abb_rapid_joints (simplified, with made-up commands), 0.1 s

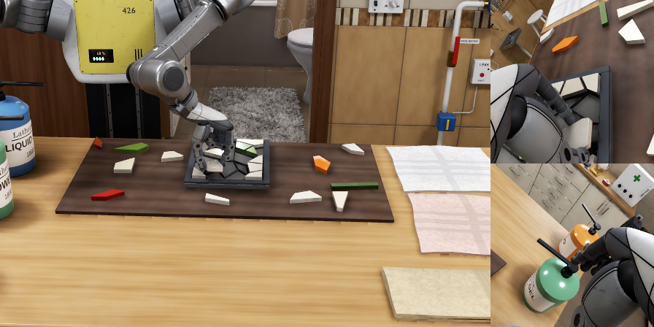R joints 90 70 -45 94 -100 96 -137, 614 -240 321, 0 0 -100, 100 0 0, 104, tips 9 -10 133, 25 112 135, 7 113 135, -11 113 131. L joints 107 37 -113 80 110 -97 163, 697 218 61, 1 -2 -100, 35 -94 2, 18, tips 15 -26 134, 16 -72 135, 7 -48 68, -11 -46 60. Torso joints 616. Base. Camera 2103 88 733, -89 13 -43, 13 99 1
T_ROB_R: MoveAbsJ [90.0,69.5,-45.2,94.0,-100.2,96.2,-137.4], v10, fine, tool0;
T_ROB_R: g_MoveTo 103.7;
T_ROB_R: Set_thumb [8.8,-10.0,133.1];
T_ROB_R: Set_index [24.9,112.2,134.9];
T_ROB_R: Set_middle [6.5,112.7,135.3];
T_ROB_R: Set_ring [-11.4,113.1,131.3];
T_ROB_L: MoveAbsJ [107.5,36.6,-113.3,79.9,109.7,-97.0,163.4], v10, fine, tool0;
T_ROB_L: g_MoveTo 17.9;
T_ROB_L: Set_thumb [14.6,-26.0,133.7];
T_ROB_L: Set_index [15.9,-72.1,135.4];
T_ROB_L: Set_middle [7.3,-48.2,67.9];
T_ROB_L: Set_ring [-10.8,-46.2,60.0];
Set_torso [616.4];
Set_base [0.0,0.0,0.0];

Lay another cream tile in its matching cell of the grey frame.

T_ROB_L: MoveAbsJ [106.8,41.2,-111.6,84.3,109.0,-91.4,163.6], v200, fine, tool0;
T_ROB_L: g_MoveTo 2.5;
T_ROB_L: Set_thumb [12.6,-38.1,130.8];
T_ROB_L: Set_index [17.5,-61.2,132.9];
T_ROB_L: Set_middle [7.3,-47.7,68.3];
T_ROB_L: Set_ring [-10.8,-46.1,60.3];
Set_base [0.1,0.1,0.0];
